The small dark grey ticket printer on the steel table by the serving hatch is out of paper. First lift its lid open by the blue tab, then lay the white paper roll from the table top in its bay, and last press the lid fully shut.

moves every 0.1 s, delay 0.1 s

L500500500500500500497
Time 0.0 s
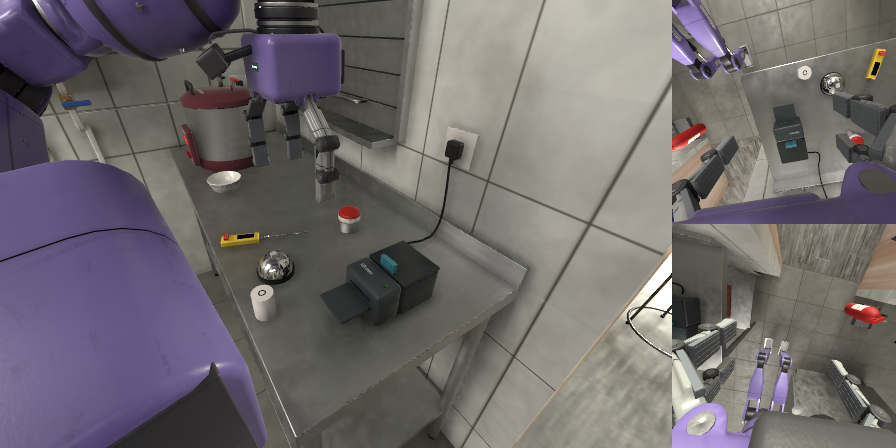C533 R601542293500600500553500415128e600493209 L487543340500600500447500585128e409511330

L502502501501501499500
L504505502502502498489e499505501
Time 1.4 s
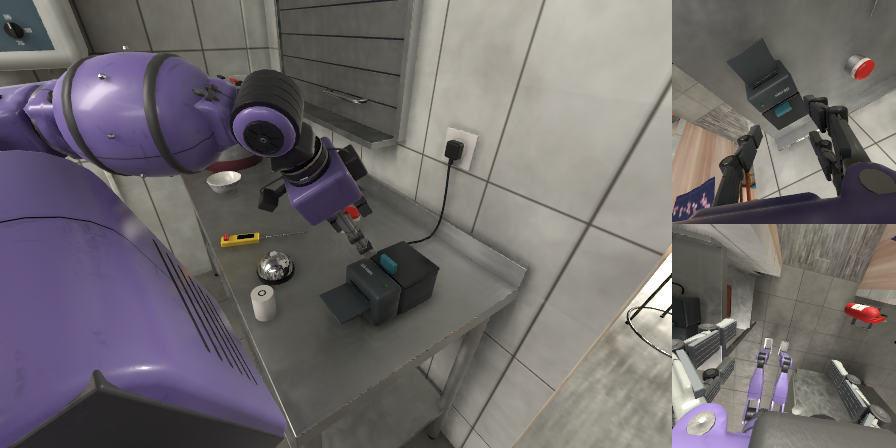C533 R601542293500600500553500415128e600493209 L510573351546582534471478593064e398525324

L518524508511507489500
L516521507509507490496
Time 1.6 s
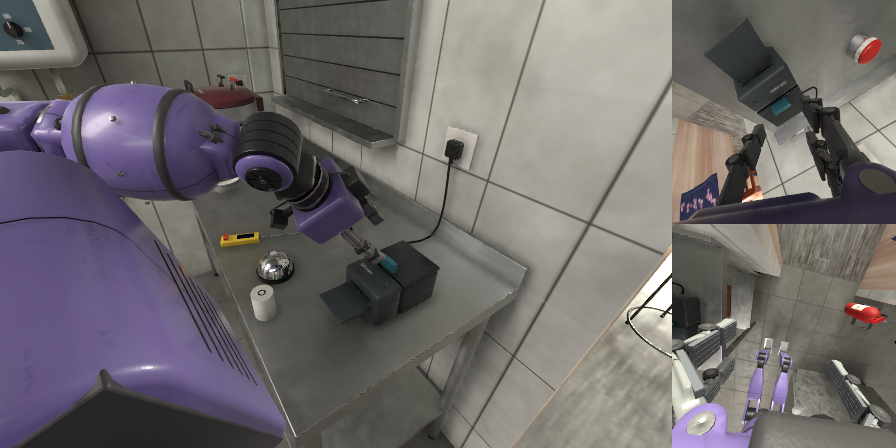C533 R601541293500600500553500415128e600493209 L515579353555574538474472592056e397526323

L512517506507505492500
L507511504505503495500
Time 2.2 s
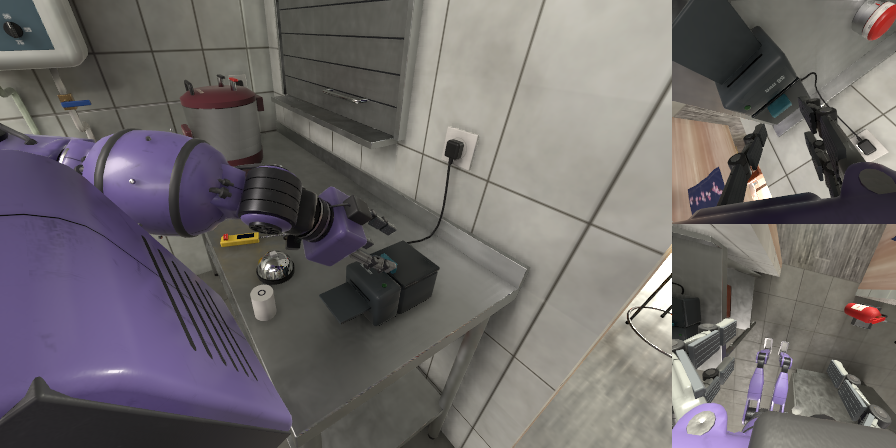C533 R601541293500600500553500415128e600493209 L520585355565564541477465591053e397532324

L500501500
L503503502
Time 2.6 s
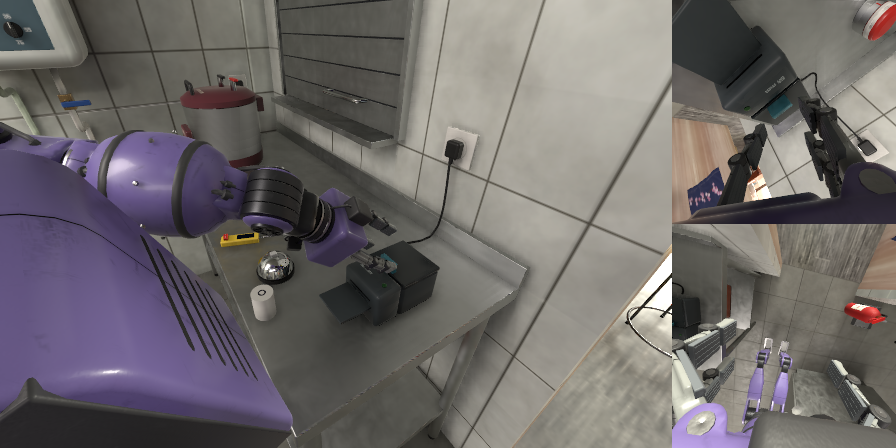C533 R601541293500600500553500415128e600493209 L521586356565564541477465591053e397532324

L512512507
L511511507
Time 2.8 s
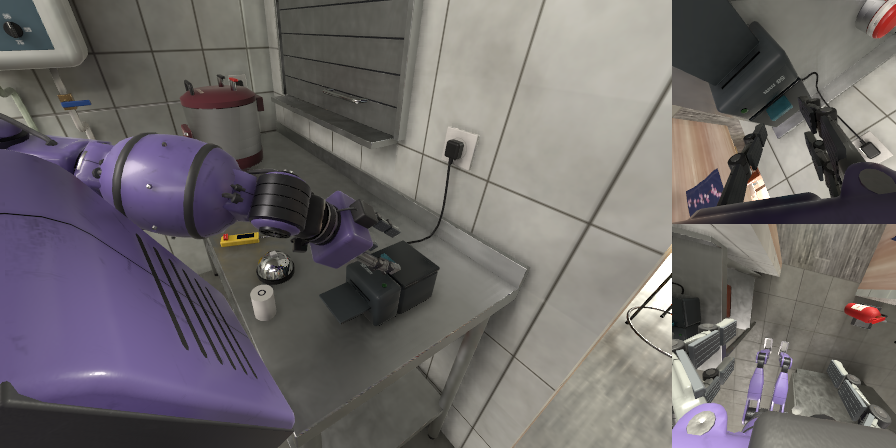C533 R601541293500600500553500415128e600493209 L523589357565564541477465591053e399533327

L509509505
L506506504
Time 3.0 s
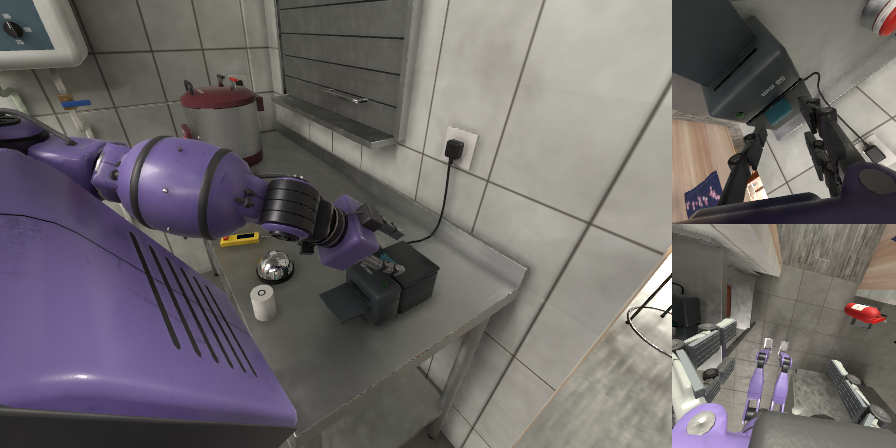C533 R601541293500600500553500415128e600493209 L525591358565564541477465591053e402533330

L504503502
hold
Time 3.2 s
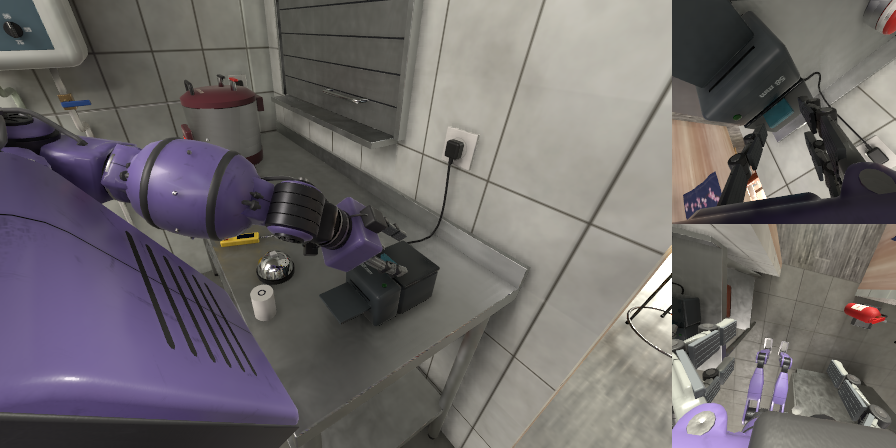C533 R601541293500600500553500415128e600493209 L527592359565564541477465591053e404533331

hold
L500500500500500500478
L500500500
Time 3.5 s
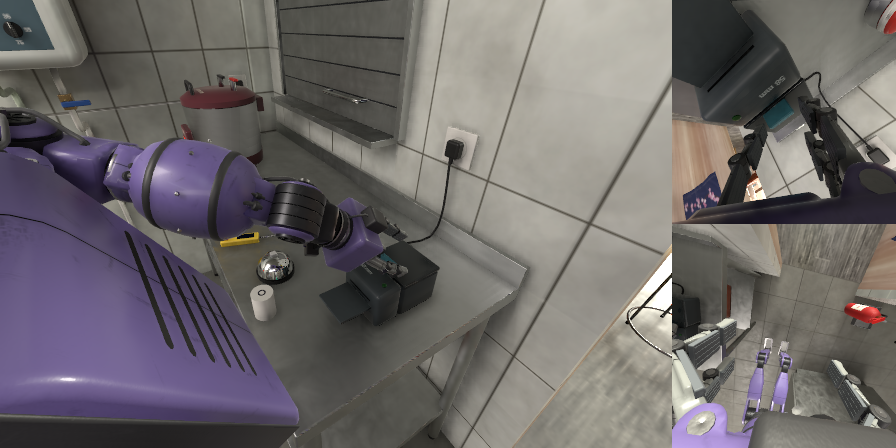C533 R601541293500600500553500415128e600493209 L527592359565564541477465591053e405533332

hold
hold
hold
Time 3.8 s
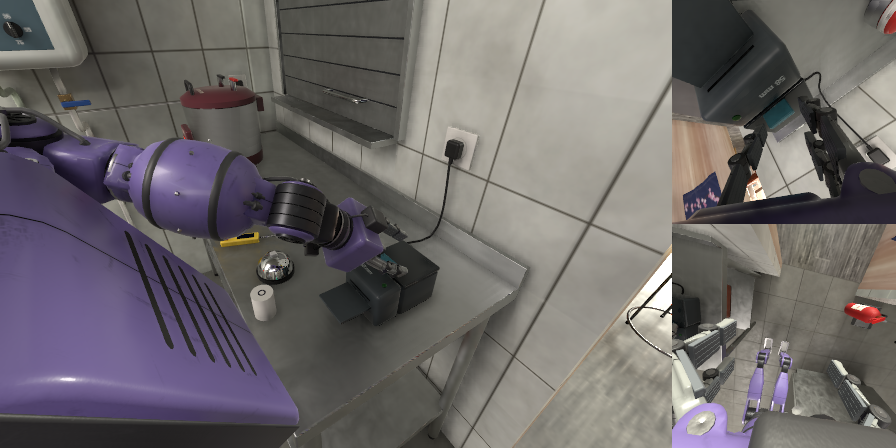C533 R601541293500600500553500415128e600493209 L527592359565564541477465591051e405533332

hold
hold
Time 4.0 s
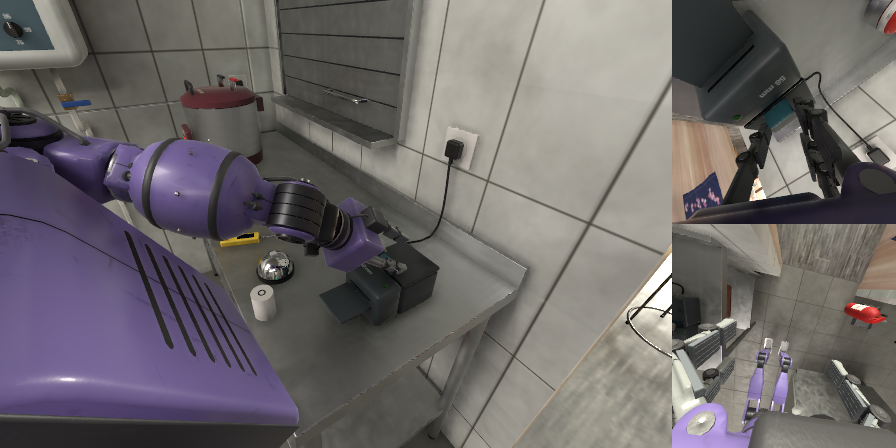C533 R601541293500600500553500415128e600493209 L527592359565564541477465591039e405533332

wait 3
L501497501499500502500
L502493502497500504500
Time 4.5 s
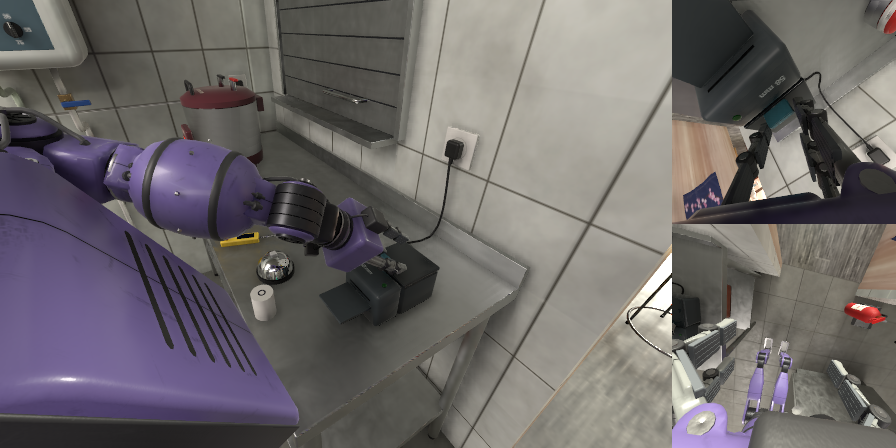C533 R601541293500600500553500415128e600493209 L527592359565564541478465591039e405533332

L505488505496500507500
L509483507494499510500
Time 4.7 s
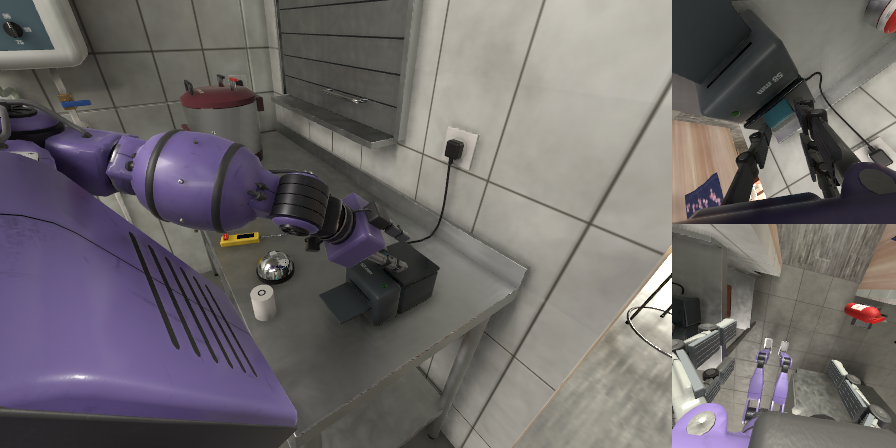C533 R601541293500600500553500415128e600493209 L527591359563568539479467592039e406530333

L513480510493499513500
L517479511492500515500
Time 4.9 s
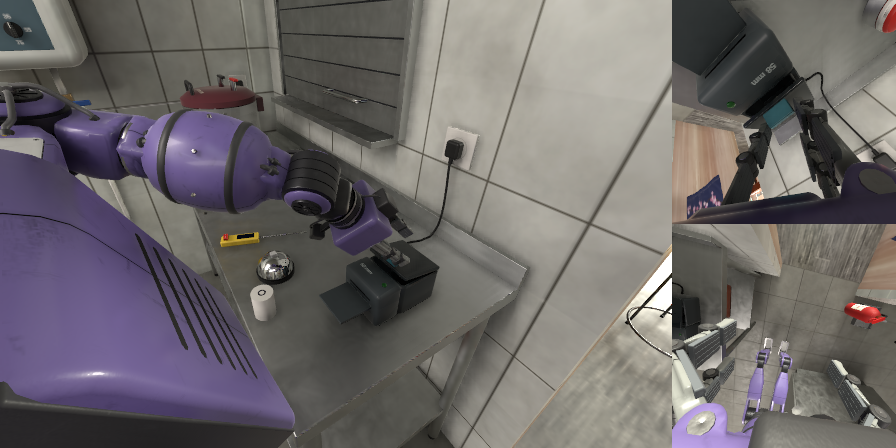C533 R601541293500600500553500415128e600493209 L529587361557574535481470594039e411527335

L521481513492500516500
L524484514492500516500
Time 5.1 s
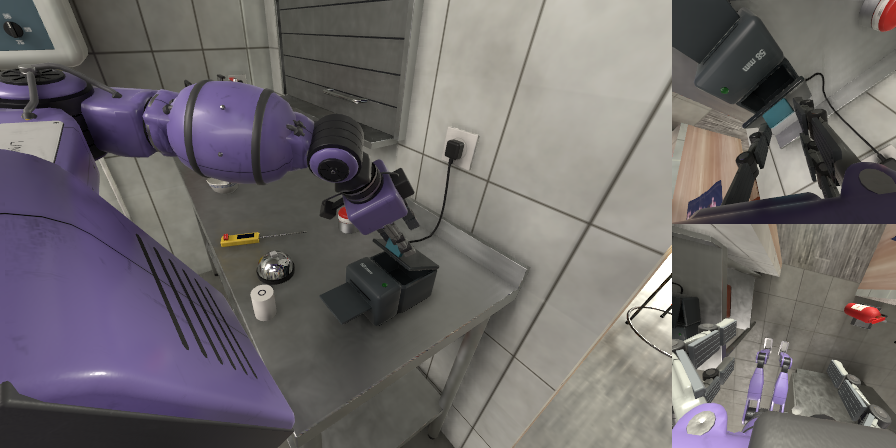C533 R601541293500600500553500415128e600493209 L532583363548583529485475596039e419523340

L526489515492500516500
L527492515492500516500
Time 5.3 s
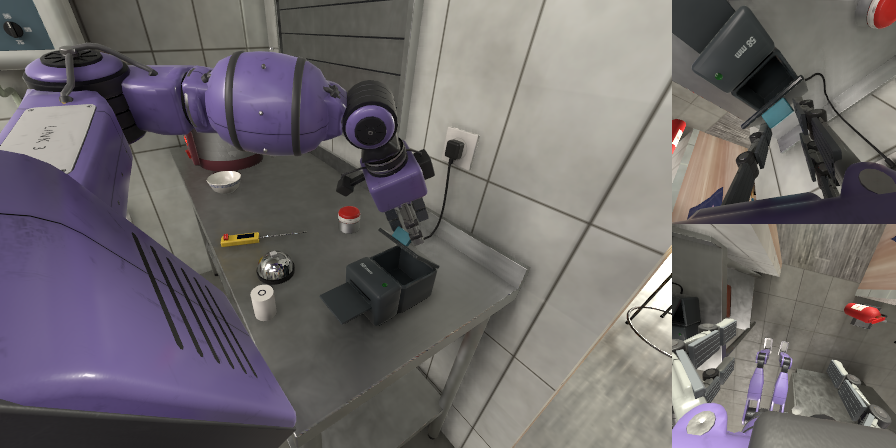C533 R601541293500600500553500415128e600493209 L537579366537590522487481597038e430518344

L527497516491500516500
L527501516492500516500
